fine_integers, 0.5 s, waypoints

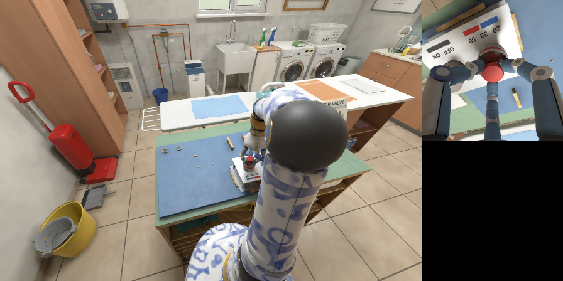R 413 -152 153, 0 0 -100, 80 60 0, 28, tips 0 -21 146, 19 11 146, -19 11 146. Base. Camera 20 130 685, 71 -18 -68, -25 -97 0
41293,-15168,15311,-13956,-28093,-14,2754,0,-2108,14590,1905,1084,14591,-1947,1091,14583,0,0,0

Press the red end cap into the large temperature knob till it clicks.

41287,-15175,14719,-13958,-28086,-13,1339,0,-1607,14415,1342,755,14305,-1378,756,14306,47,-11,1
